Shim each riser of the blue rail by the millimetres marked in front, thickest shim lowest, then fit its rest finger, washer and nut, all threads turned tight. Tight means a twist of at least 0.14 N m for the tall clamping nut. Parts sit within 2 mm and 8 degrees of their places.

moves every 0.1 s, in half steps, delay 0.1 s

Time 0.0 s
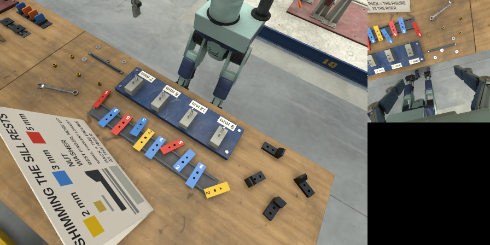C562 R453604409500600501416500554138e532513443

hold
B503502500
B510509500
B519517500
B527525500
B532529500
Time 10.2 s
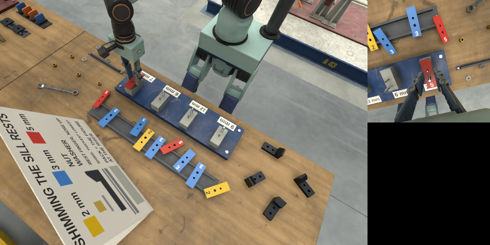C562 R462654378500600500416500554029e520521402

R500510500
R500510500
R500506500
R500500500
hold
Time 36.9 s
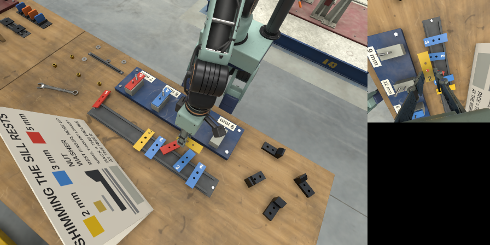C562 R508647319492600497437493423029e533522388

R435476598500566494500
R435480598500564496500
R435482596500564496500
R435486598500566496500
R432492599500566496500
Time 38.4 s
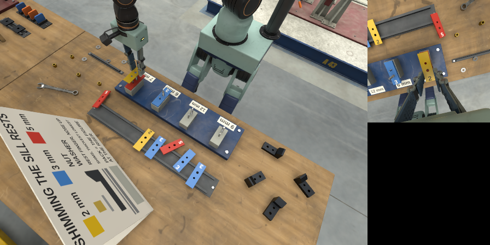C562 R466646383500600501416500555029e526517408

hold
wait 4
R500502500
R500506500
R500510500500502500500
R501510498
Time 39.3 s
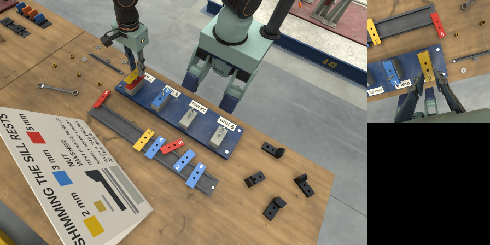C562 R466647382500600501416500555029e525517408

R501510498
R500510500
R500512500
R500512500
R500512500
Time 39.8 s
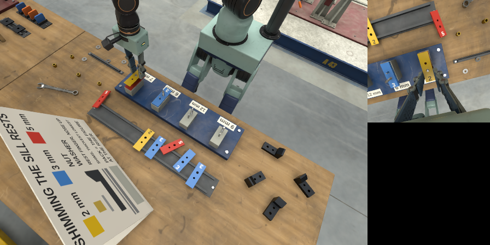C562 R466650382500600501417500555029e524518407

R500510500
R500510500
R500510500
R499512502
R500512500
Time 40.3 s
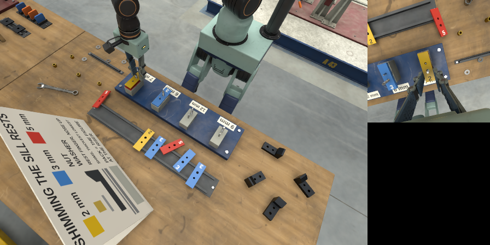C562 R466653382500600501417500555029e522519406

R500510500
R500510500
R500510500
R500500500
hold
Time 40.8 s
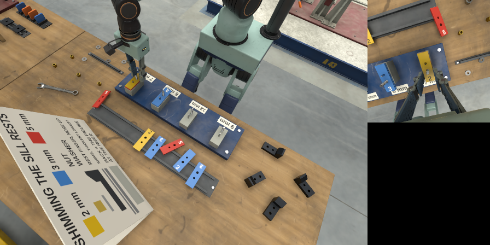C562 R466654382500600501417499555029e521519405

hold
hold
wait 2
R500500500500500500512
hold
hold
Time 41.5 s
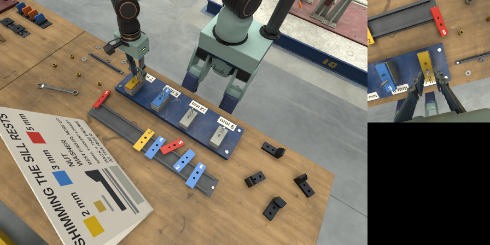C562 R466654382500600501417500555035e521519405

hold
R500498500500500500540
R500486500500500500540
R498468499501502498540
R487452495499512497540
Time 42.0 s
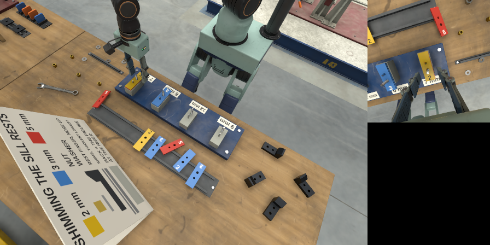C562 R466652382500600501417500555065e523519406

R472448488498524495529
R450464479496542490500
R434484472495558485500
R424500468498566484500
R423508465499568482500
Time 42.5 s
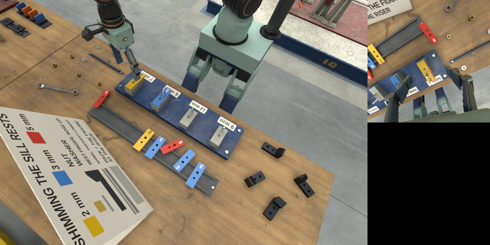C562 R454643377509600497442507581101e514524402

R427518467501568483500
R428530470503566484500
R432542471503568482500
R437550474504568480500
R447554477506560481500
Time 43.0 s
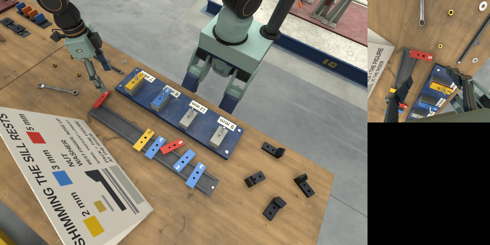C562 R435651369522597491504509600101e494545394

R457554479507552483500
R474542485505536489500
R489530491502520494500
R495514496
R498504499
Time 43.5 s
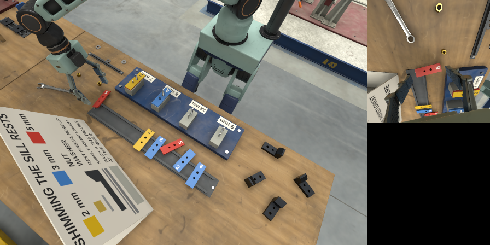C562 R427662365530594486539501592101e485559392

hold
hold
hold
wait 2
R500502500
R503506499
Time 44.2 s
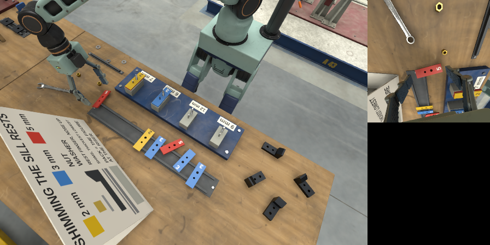C562 R427662365529595486539501592101e485559392

R503510499
R503510497
R503510497499500502500
R505510498
R503510499
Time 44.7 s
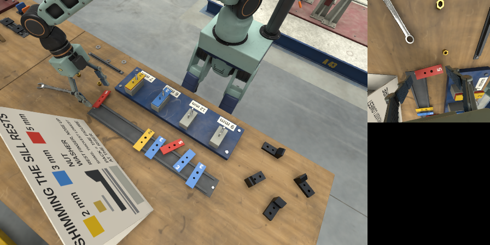C562 R428664364529595486539502592101e485559391

R503510499
R503510499
R505510498
R505510498
R503510499
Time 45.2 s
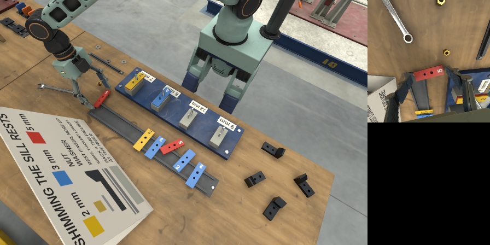C562 R429667364529595486539502592101e485559391

R501510498
R503510499
R503506499
hold
hold
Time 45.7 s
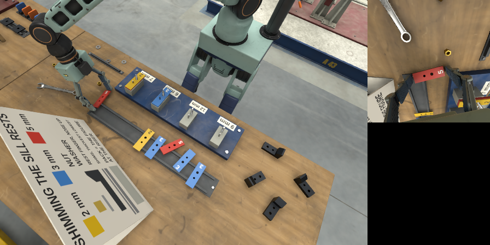C562 R429669364529595486539502592101e485560390

R500500500500500500483
hold
hold
hold
R500502500
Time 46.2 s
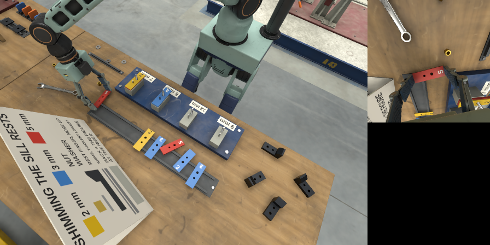C562 R429669364529595486539502592090e485560390

hold
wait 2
R497492501
R499478502
R509452499501500503500
R526432494503502503500
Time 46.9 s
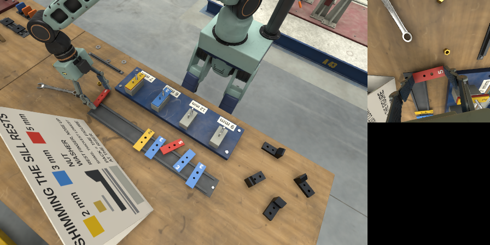C562 R430665364528595486539502592090e487557391

R556422487504504506500
R584426481506504507500
R603436476508506508500
R612450471508506508500
R619466470508506508500
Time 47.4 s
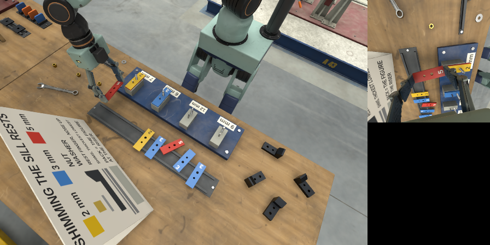C562 R452647358519597489543501590090e510532390

R623476472509506508500
R625480471509506508500
R626482469507506509500
R624486470505508509500
R623492472506508507500
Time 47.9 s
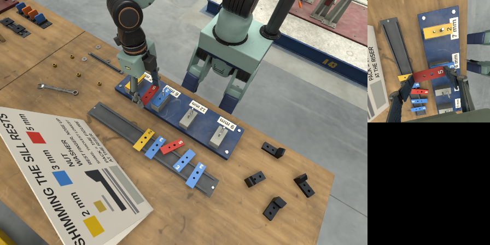C562 R485641350509600495549500587090e537518395

R625496471508506508500
R621502471507506509500
R604512475506506507500
R579520481505504504500
R546524489501504503500
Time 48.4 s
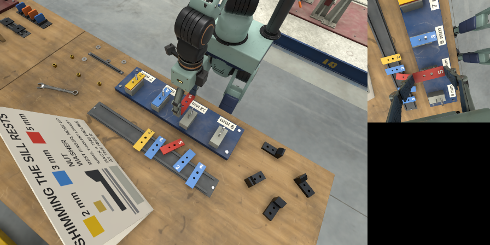C562 R514643343500600501554499584090e550514398

R519522495
R504514500
hold
hold
hold
hold
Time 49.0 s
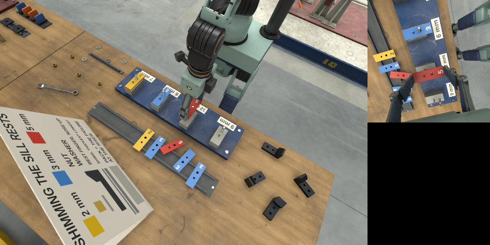C562 R517646343500600500555500584090e551515397

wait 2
R501502498502500501500
R502506496504500506500
R503510497506500507500
R503510499504500506500
R500510500
R501510503
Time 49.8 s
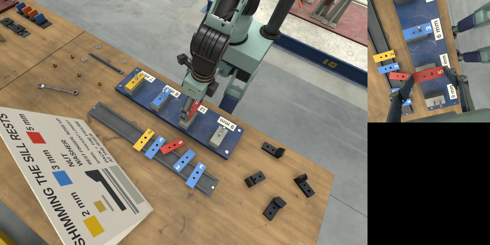C562 R517648342495600503555500584090e552516394

R501512503
R500500500
hold
hold
hold
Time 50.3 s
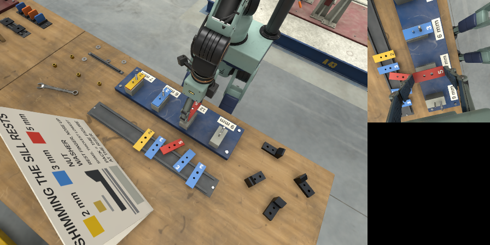C562 R517649342495600503555500584090e552516393

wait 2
R501496503
R501494503
R500490500
R501490498
R501490498
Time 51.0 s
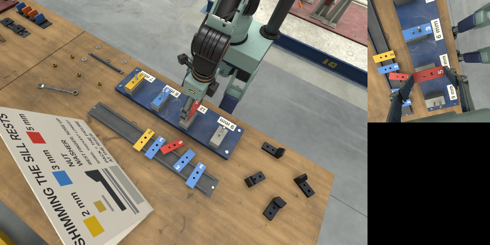C562 R517648342496600503555500584090e552515395

R500492500
hold
hold
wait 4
R500502500
R500506500502500501500
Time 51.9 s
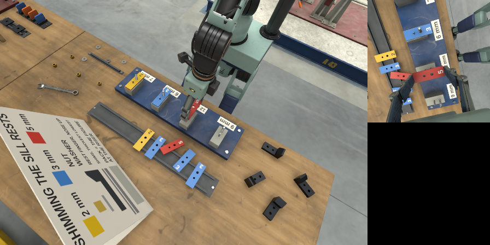C562 R517647342495600503555500584090e552515395

R500508500501500503500
R500510500
R499510502
R500512500
R500512500
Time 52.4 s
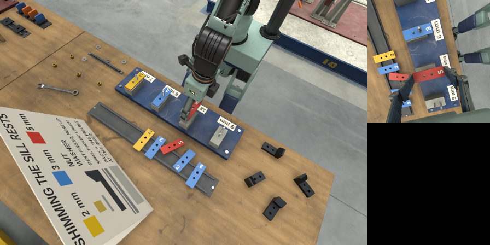C562 R517649342494600504555500584090e552516393

R501512498
R501510498
R501510498
R502510501
R502510501
